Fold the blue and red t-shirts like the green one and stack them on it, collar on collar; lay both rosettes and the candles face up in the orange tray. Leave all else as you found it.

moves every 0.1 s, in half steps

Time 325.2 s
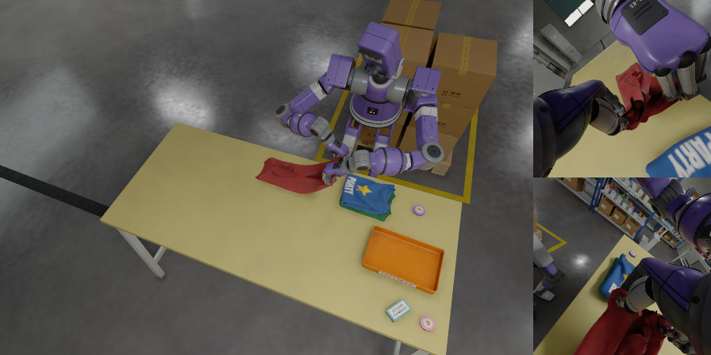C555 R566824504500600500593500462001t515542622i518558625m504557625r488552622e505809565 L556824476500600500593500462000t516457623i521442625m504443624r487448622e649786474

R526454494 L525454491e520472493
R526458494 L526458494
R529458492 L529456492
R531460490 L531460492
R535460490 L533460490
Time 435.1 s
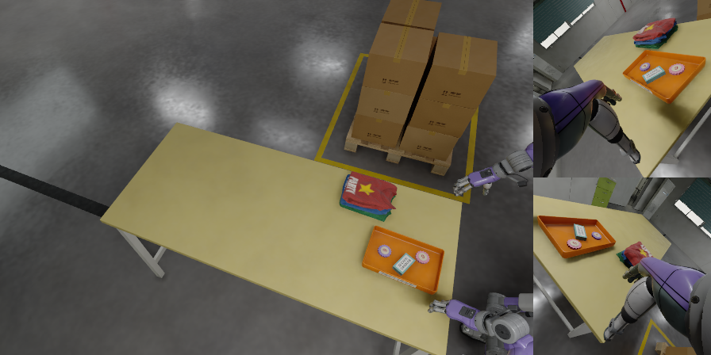C555 R698821450500600500400500503096t515488623i521606624m504606625r487607622e796768464 L639821324500600500574500433096t515512623i522394624m503394625r488393622e687781239

done
